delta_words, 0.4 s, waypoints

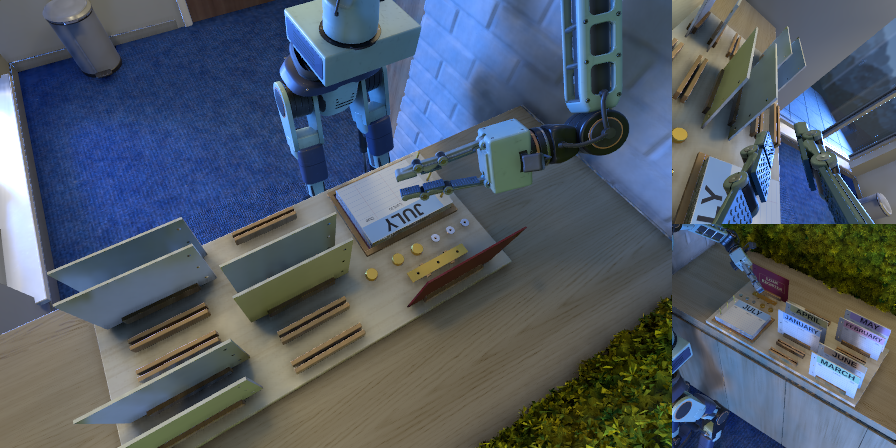R 140 482 352, -94 33 -11, -35 -83 44, 26. Base. Camera 687, 2 87 49, 100 -3 0

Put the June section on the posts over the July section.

R left 143 up 33 near 44 tipnear 21 cw 3 tipright 12 B500500500
